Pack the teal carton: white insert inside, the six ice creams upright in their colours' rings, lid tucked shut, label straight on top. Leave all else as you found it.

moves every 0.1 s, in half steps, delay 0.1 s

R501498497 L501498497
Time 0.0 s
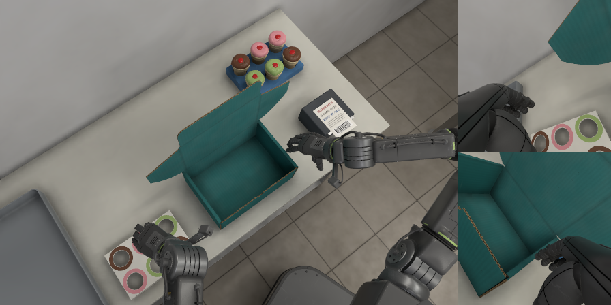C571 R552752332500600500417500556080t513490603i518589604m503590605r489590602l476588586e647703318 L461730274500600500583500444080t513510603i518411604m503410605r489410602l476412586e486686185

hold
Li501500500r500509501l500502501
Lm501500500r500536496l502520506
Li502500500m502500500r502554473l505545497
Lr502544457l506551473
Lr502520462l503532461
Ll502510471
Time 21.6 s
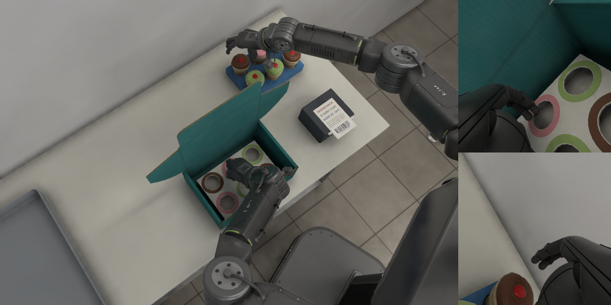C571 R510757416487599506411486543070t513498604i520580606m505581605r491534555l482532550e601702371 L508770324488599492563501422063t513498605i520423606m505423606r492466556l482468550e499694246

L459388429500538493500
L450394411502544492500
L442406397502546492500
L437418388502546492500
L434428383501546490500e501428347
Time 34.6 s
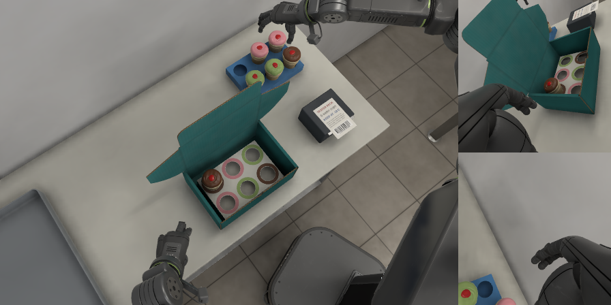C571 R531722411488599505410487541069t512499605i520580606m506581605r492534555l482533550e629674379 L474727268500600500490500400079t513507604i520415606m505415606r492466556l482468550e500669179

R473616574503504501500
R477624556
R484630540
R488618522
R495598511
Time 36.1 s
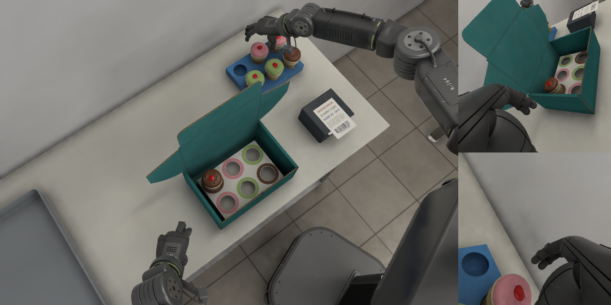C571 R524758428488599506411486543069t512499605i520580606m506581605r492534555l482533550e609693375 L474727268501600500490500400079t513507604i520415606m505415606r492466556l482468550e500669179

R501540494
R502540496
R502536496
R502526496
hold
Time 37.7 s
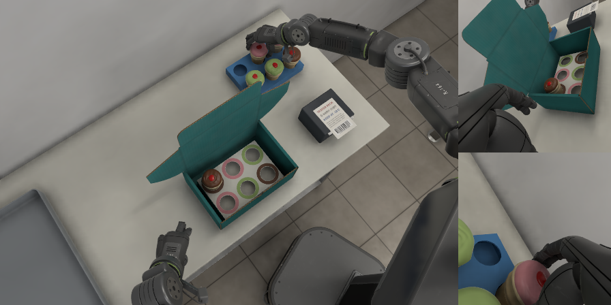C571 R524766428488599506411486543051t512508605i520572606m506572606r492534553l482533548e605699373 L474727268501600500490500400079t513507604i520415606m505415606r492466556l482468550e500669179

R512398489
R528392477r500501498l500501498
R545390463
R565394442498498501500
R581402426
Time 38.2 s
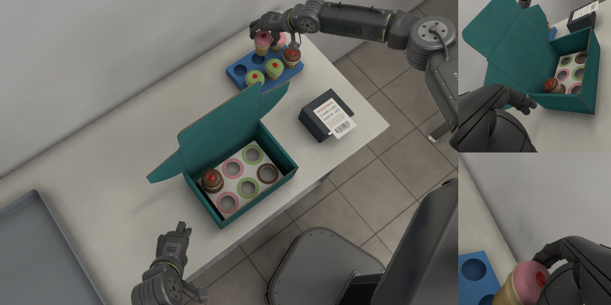C571 R527748425488599507411486543051t512508605i520571606m505571605r492534550l482534545e616686378 L474727268501600500490500400079t513507604i520415606m505415606r492466556l482468550e500669179

R589412411e627454499
R592424400e625466488
R589436389499496498500e619478480
R585444380e610488474
R575454372
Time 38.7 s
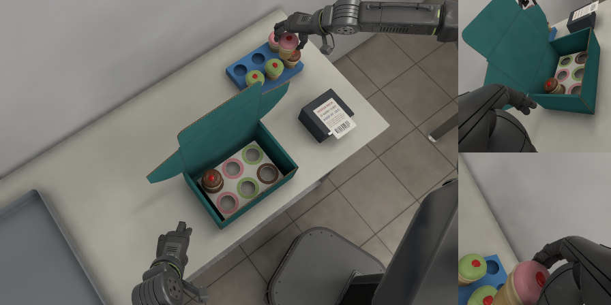C571 R543731409487599507410485542050t512508605i520571606m505571605r492534550l482534545e642677378 L474727268501600500490500400079t513507604i520415606m505415606r492466556l482468550e500669179

R563462364
R544474357497496499500
R524484353
R498494354
R473504356
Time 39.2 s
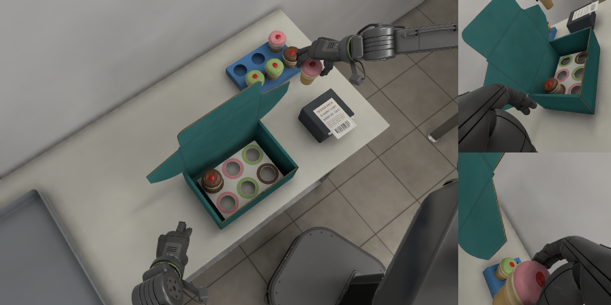C571 R555724382487599506410486540050t512508605i520571606m505571605r492534550l482534545e657677373 L474727268501600500490500400079t513507604i520415606m505415606r492466556l482468550e499668179

R447514364500496500500
R427524373e373502537
R410530384e344504530
R400536394e330508520
R390540405498498501500e329514507
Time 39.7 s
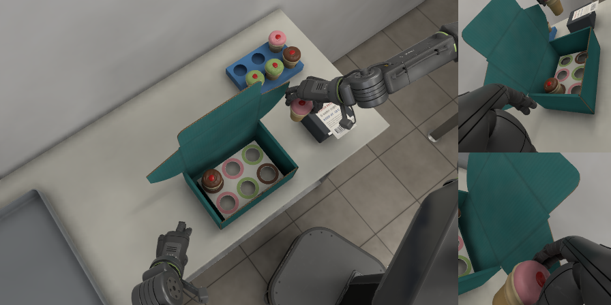C571 R544727356488599506409486539050t512508605i520571606m505571605r492534550l482534545e639677378 L474727268501600500490500400079t513507604i520415606m505415606r492466556l482468550e499669179

R386546413498496501500
R381550423
R378554430i499497500m501498500r500501500
R382560439
R389566447501498502500e379542449
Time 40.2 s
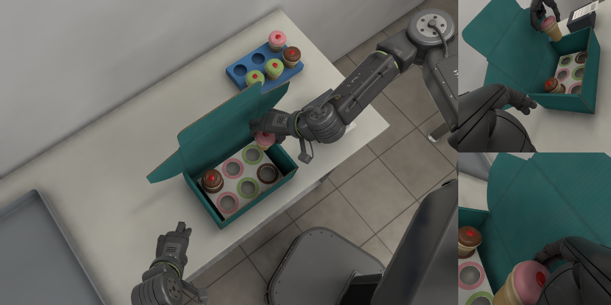C571 R521737340488599505408487537050t512508605i520571606m505571605r492535550l482534545e606682377 L474727268500600500490500400079t513507604i520415606m505415606r492466556l482468550e500669179

R411572461e408544453
R436574473e434544460
R466576485e464546471
R487574495e481544479
R498554501
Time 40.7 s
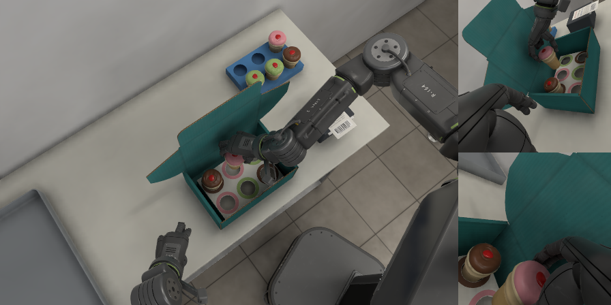C571 R504751332488599505408486537050t512508605i519571606m506571605r492535550l482534545e588690368 L474727268501600500490500400079t513507604i520415606m505415606r492466556l482468550e500669179

hold
hold
hold
hold
hold
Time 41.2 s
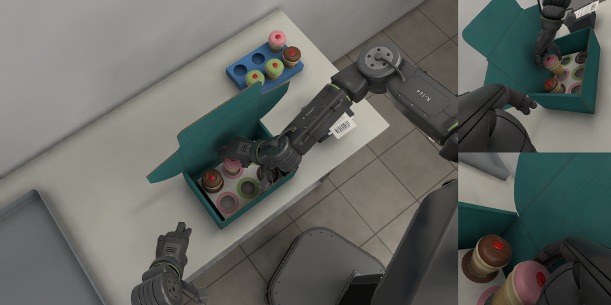C571 R503758332487599505408486537050t512508605i519571606m506571605r492535550l482534545e587694366 L474727268501600500490500400079t513507604i520415606m505415606r492466556l482468550e500669179

R503516505
R503532505498500501500
R503544505
R504546502
R504540502
R504536499t500504500i500498500
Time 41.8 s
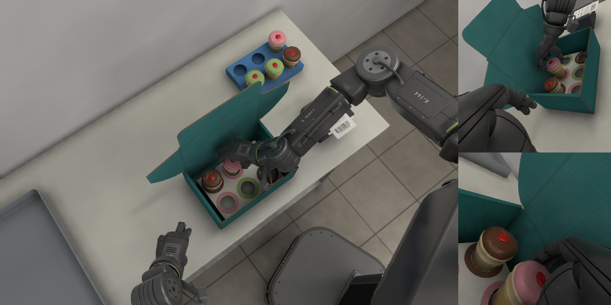C571 R503764332487599505408486537050t512508605i519571606m506571605r492535550l482534545e588698366 L474727268501600500490500400079t513507604i520415606m505415606r492466556l482468550e500669179

R503524501t500501500i500499500m500499500
Rt500499500i500501500m500501500
R503502501500500500500t500499500i500502500m500502500
Rt500498500i500503500m500503500
Rt500497500i500503500m500503500
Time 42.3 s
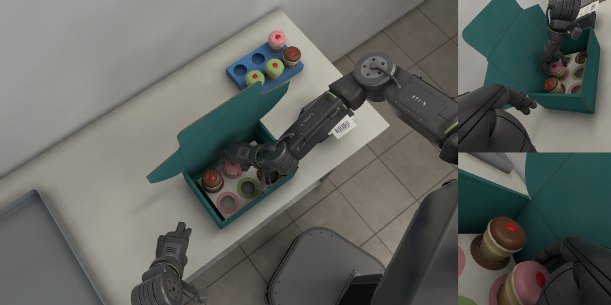C571 R503769332487599505408486537053t512506605i519572606m506572605r492535550l482534545e588701364 L474727268501600500490500400079t513507604i520415606m505415606r492466556l482468550e500669179

Rt500496500i500503500m500503500
Rm500504500r500500501l500500501
R503494501i500502500m500503500r500499502l500499502
R503472501r500498503l500499503e497478507
R504446499t500497500i500503500m500502500r500498503l500499503e498464511
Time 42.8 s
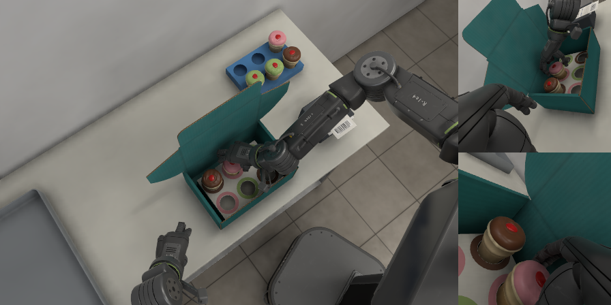C571 R503768332487599505408486537062t512502605i519576606m506577605r492535551l482534546e588701365 L474727268501600500490500400079t513507604i520415606m505415606r492466556l482468550e500669179

R511432502l500499503
R526432509t500497500i500503500m499503500r500500502l500500501
R556438523l500500501
R587444536500502500500m500501500r500501502
R612452548e604464551
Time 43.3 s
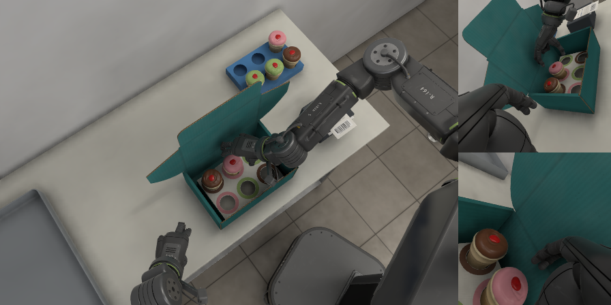C571 R508756334487599505408486537069t512499605i519580606m505580605r492533555l482533549e591694368 L474727268501600500490500400079t513507604i520415606m505415606r492466556l482468550e500668179

R627456557e624462549
R635462561499504498500e636462541
R636466565
R635468571
R631470576500502500500
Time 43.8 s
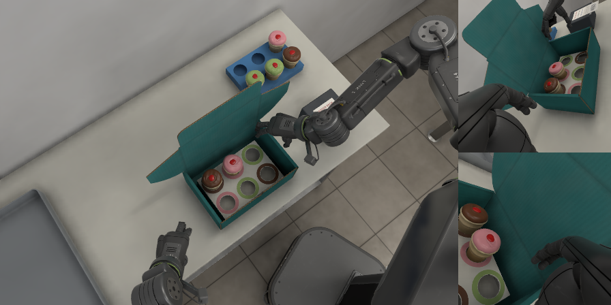C571 R532748346487599505409486539069t512499605i519580606m506580605r492534556l482533550e615687378 L474727268501600500490500400079t513507604i520415606m505415606r492466556l482468550e500669179

R626474587500502500500
R616480598500504500500
R595486609
R569492620
R534502629502504499500
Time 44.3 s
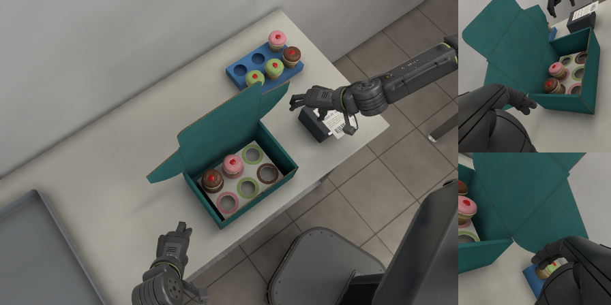C571 R555744364487599505409486540069t512499605i519580606m506580605r492534556l482533550e649681375 L474727268501600500490500400079t513507604i520415606m505415606r492466556l482468550e500669179

R504510635
R472518637500504500500
R448522634e432500524
R429526627500504500500e406498529
R419528620
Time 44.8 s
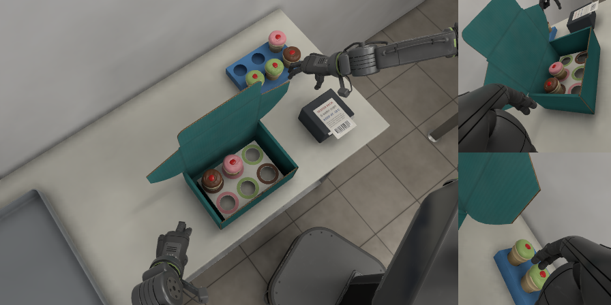C571 R553747391487599504410487542069t512499605i519580606m506580605r492534556l482533550e651680375 L474727268501600500490500400079t513507604i520415606m505415606r492466556l482468550e499669179

R416532607
R418536594503502501500
R438540568
R459542542
R480532521
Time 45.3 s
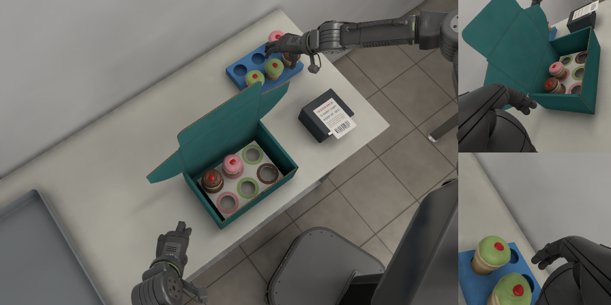C571 R538754411488599505411487543069t512499605i519580606m506580605r492534556l482533550e630681379 L474727268501600500490500400079t513507604i520415606m505415606r492466556l482468550e500669179

R492518506
hold
hold
hold
hold
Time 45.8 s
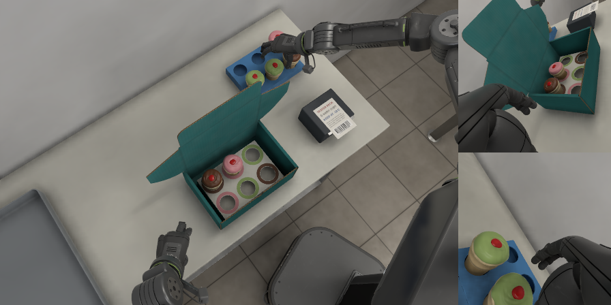C571 R536757412487599505411486543069t512499605i519580606m506580605r492534556l482533550e626683379 L474727268500600500490500400079t513507604i520415606m505415606r492466556l482468550e500669179

hold
hold
R501498494
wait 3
R501518497
R501538497
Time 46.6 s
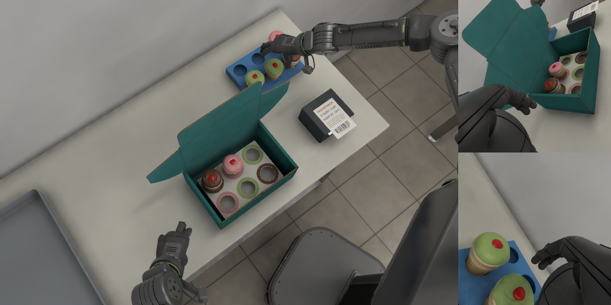C571 R536757412487599505411486543069t512499605i519580606m506580605r492534556l482533550e626683379 L474727268501600500490500400079t513507604i520415606m505415606r492466556l482468550e500669179

R499552496503500501500
R499554496
R501540497
hold
hold
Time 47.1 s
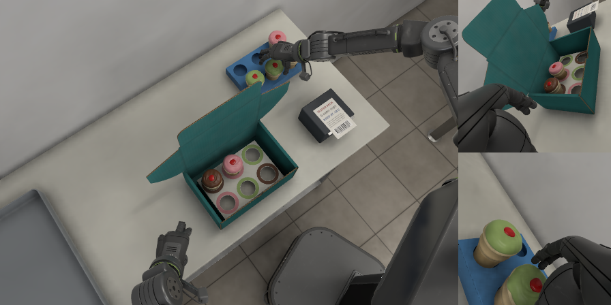C571 R535766412487599506411486543069t512499605i519580606m506580605r492534556l482533550e623688378 L474727268501600500490500400079t513507604i520415606m505415606r492466556l482468550e500669179

Rt501501500i500499500m500497500
Rt501507500i500494500m500492500
Rt500510500i500490500m500488500
Rt500510500i500490500m500495500
Rt500503500i500497500m500495500
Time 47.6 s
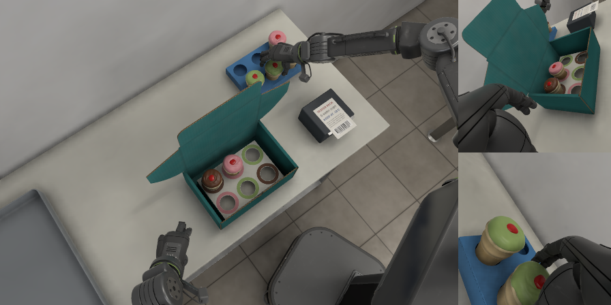C571 R535767412487599506411486543057t513504605i519574606m506573605r492534556l482533550e623689378 L474727268501600500490500400079t513507604i520415606m505415606r492466556l482468550e500669179

Rt500499500i500502500m500499500
Rt500504500i500500499m500496500r500500498
Rt500505500i500499500l501500498
R502494496t500506500i500498500m500497499r500500497
R502470496t500506500i500498500m500496499e502480503
R503444498r499500498l500500498
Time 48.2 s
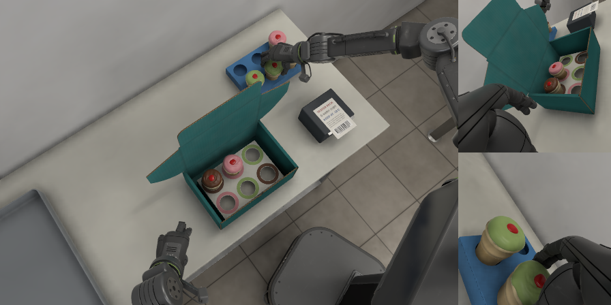C571 R535767412487599506411486543053t513506605i520572606m506571606r492534554l482533548e623689378 L474727268501600500490500400079t513507604i520415606m505415606r492466556l482468550e500669179

R507420496r499500498
R517408489r500500498
R537406473
R557408452r500501499l500501499
R571416430500498500500
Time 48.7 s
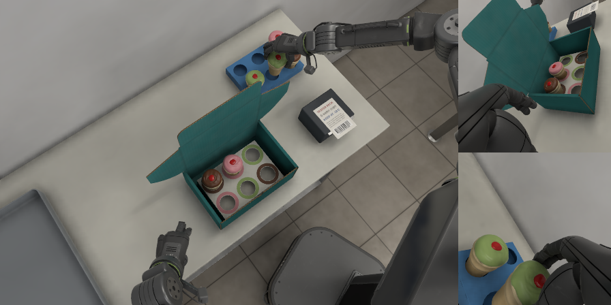C571 R537753411487599507411486543052t513506605i520571605m506571605r492534551l482533546e629682379 L474727268501600500490500400079t513507604i520415606m505415606r492466556l482468550e500669179

R578422411
R574430392500496500500
R566436379
R550442370497496499500
R534450364497496499500
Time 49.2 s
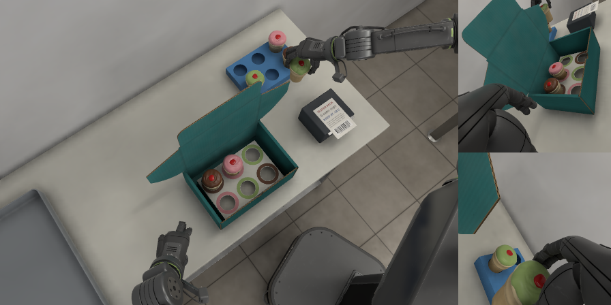C571 R551738394487599507410485542052t513506605i520571605m506571605r492535550l482534545e650678375 L474727268501600500490500400079t513507604i520415606m505415606r492466556l482468550e500669179

R512458360
R491466357e473492513
R463478359500496500500e426490526
R440488367e387488533
R416502383500496500500e355492535
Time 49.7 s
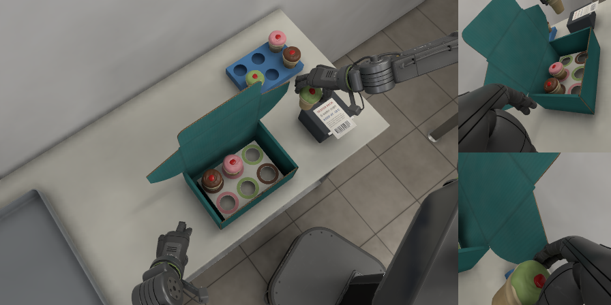C571 R553730367487599506410486540052t513506605i520571605m506571605r492535550l482534545e652677375 L474727268501600500490500400079t513507604i520415606m505415606r492466556l482468550e499669179

R400516398e334498525
R388532416498496501500
R382548432498496501500
R387564451
R397578465
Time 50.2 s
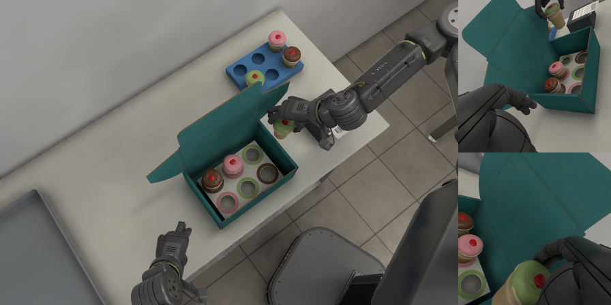C571 R533734347487599506409486538052t513506605i520571605m506571605r492535550l482534545e621677379 L474727268501600500490500400079t513507604i520415606m505415606r492466556l482468550e500669179

R426588480e409548477
R452592489501498502500e441550480
R478590496e464548483
R493580500
R501556502
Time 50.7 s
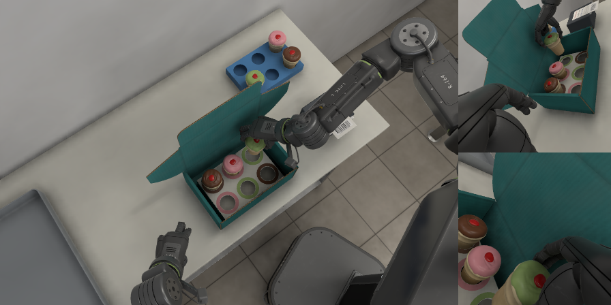C571 R518751343487599506408486537052t513506605i520571605m506571605r492535550l482534545e603686375 L474727268501600500490500400079t513507604i520415606m505415606r492466556l482468550e500669179

R504532502
hold
hold
hold
hold
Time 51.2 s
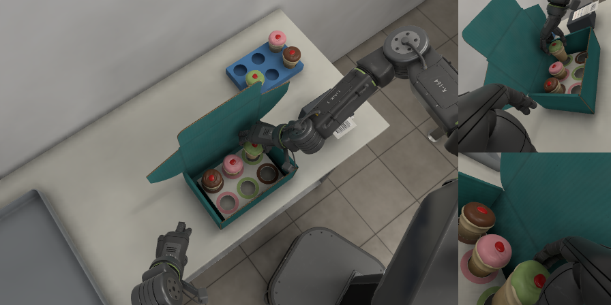C571 R517758343487599506408486537052t513506605i520571605m506571605r492535550l482534545e602691374 L474727268501600500490500400079t513507604i520415606m505415606r492466556l482468550e500668179

hold
hold
R504498502
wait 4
R503514501
R503530501
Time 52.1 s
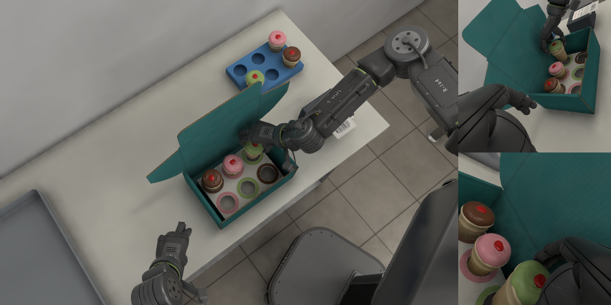C571 R518758343487599506408486537052t513506605i520571605m506571605r492535550l482534545e603691374 L474727268501600500490500400079t513507604i520415606m505415606r492466556l482468550e500668179

R504542499497500499500
R506542501
R504538499
R503534501t500504500i500499500m500498500r500500499
Rt500501500m500499500r500500499
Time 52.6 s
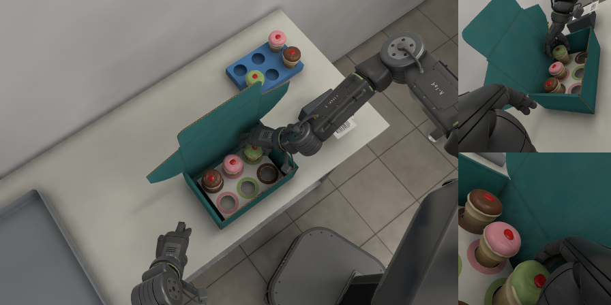C571 R518766343487599505408486537052t513506605i520571605m506571605r492535550l482534545e602695373 L474727268501600500490500400079t513507604i520415606m505415606r492466556l482468550e500668179

R503512501t500499500i500501500m500501500r500500501
Rt500499500i500502500m500501500r500500501
Rt500498500i500503500m500502500
Rt500497500i500503500m500503500
Ri500503500m500503500
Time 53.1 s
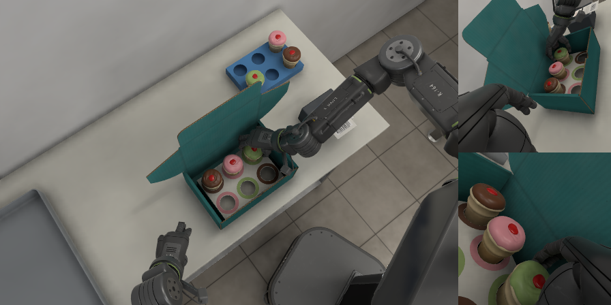C571 R518768344487599505408486537056t513504605i520573605m506573605r492535551l482534545e602697373 L474727268501600500490500400079t513507604i520415606m505415606r492466556l482468550e500668179

Rt500499500
R502494499i500502500m500503500r500500501l500500501
R502472499i500502500r500500502e496478505
R504446499t500497500i500504500m500504500r500499503l500500502
R510424501i500503500l500500502
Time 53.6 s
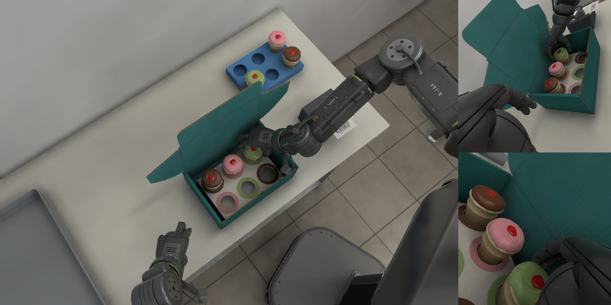C571 R518766343487599504408486537062t513502605i520577605m506577605r492534552l482534546e602696373 L474727268501600500490500400079t513507604i520415606m505415606r492466556l482468550e500668179

R520416501500502500500t500497500i500503500m500503500r500500502
R541422504500508500500r500500502l500500501
R566434509500516500500l500500501
R596446517500524500500e570472518
R617456530500530500500l501499502
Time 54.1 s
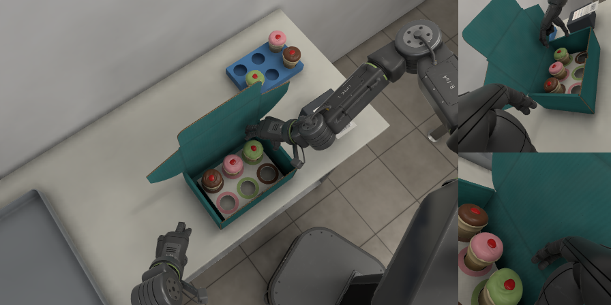C571 R525752344487599505410486541069t513499605i520581605m506580605r492534555l482534548e608688376 L474727268501600500490500400079t513507604i520415606m505415606r492466556l482468550e500669179

R627466545500536500500
R627472559499538498500
R614476580501538497500
R596478599501538497500
R571480616502538499500e594476490
